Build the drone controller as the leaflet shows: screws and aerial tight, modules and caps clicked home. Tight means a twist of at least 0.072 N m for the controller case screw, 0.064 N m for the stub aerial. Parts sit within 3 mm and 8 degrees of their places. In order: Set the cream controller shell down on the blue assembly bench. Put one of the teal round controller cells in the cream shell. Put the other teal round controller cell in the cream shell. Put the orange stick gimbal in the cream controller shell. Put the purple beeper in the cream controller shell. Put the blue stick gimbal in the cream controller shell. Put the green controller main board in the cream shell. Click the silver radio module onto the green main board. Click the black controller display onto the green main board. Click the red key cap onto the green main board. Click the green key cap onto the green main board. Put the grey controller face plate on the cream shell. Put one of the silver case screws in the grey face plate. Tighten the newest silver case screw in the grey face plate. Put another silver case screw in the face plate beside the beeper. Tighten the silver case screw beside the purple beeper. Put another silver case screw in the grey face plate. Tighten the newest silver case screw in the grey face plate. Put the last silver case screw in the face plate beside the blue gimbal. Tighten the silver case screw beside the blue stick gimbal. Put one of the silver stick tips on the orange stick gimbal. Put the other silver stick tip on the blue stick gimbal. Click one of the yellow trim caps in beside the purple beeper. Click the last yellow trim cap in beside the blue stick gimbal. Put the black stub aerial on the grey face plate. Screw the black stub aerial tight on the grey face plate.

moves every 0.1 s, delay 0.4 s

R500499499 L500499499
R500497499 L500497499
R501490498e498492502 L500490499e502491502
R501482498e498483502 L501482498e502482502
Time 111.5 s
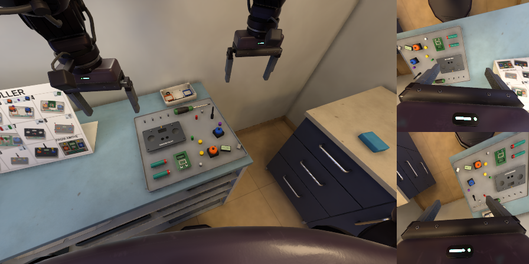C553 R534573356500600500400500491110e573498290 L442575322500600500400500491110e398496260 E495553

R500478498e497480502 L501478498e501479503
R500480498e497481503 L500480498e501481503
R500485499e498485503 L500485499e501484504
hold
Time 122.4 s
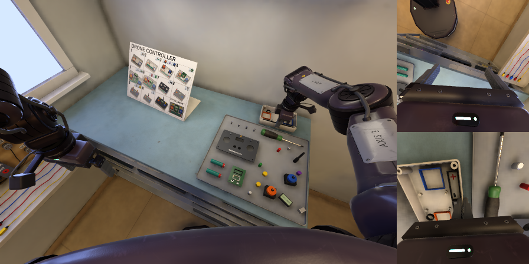C553 R598657378500600500463500407003e583559308 L421607295500600500401500515110e371525243 E495553

R467489489
R457495487
R453498487500501500500
R453498486
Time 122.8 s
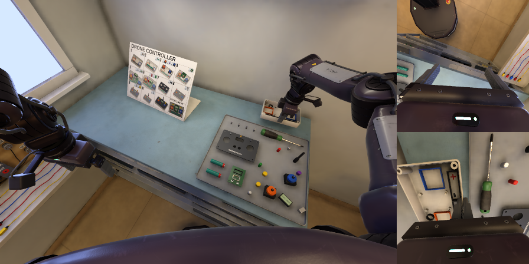C553 R596646378500600501463500407003e588551306 L421607295500600500401500515110e371525243 E495553

R452499486
R453499486
R453499486e488498507
R453499486
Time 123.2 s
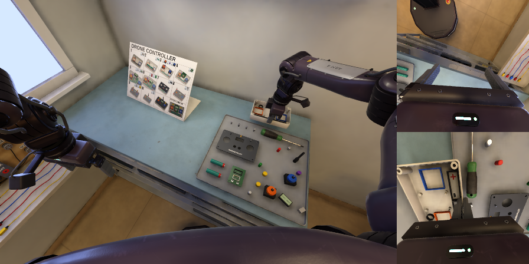C553 R579644373500600500462500408003e592548304 L421607295500600500401500515110e371525243 E495553

R453498487501501500500
R453499486
R454499486
R454499486
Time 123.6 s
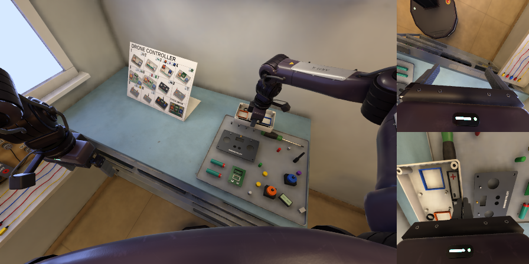C553 R558644367500600500462500408003e590547305 L421607295500600500401500515110e371525243 E495553

R454499487e473502510
R454499486e471499510
R454498487500501501500e469497509
R454498487e467498508
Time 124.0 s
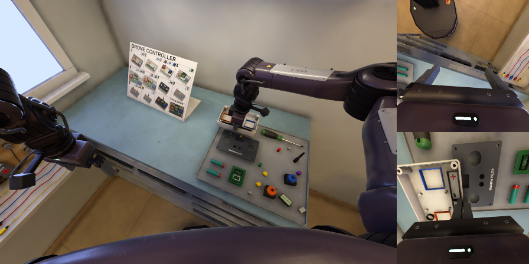C553 R537644361500600501461501408003e583549309 L421607295500600500401500515110e371525243 E495553

R454499486e464495507
R454499486501500500500e462496505
R455499487
R456500487
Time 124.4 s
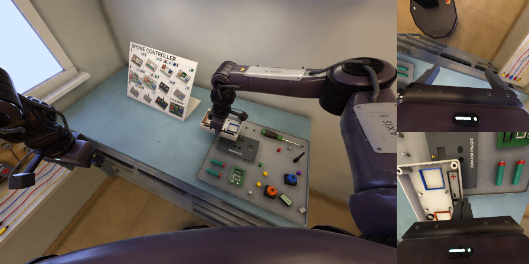C553 R516644356500600500460500408003e571548313 L421607295500600500401500515110e371525243 E495553

R458501488
R463506489501501500500
R477515492
R491523496
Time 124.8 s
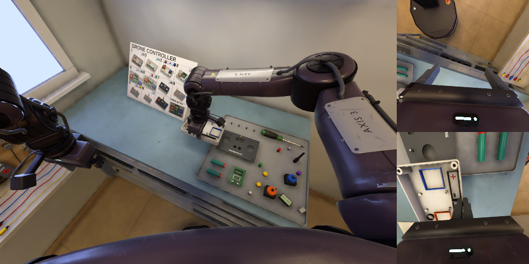C553 R495644350500600501459500409003e555548315 L421607295500600500401500515110e371525243 E495553

R499523499
R501519499
R502513499
R501508499
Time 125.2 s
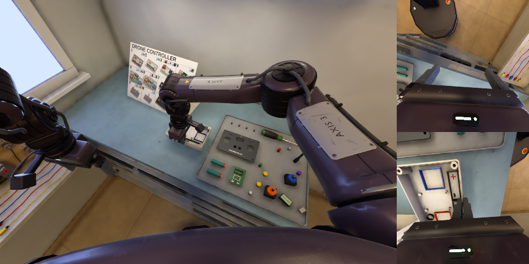C553 R479648346500600501459501409003e542552315 L421607295500600500401500515110e372525243 E495553

R501503499
R501501499500500500522
hold
hold
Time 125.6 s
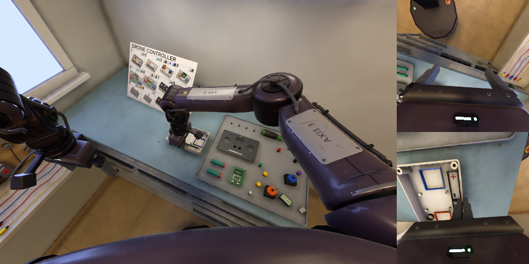C553 R479657346500600501459501409003e539558314 L421607295500600500401500515110e371525243 E495553

hold
hold
hold
hold
